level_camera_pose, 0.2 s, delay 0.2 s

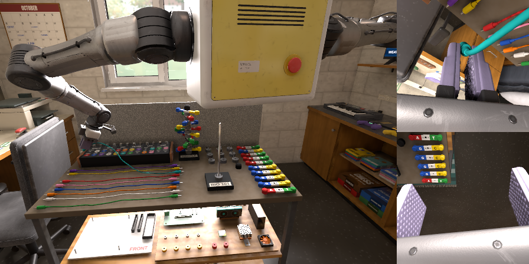R 446 57 1024, 0 100 0, 97 0 25, 94. L -523 383 850, -52 85 -5, 51 26 -82, 10. Camera 528, 0 36 93, 100 1 0
R611514506500600500597500525094 L369596462448585495551526418010

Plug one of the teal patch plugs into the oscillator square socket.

L379589469467594505569527433000
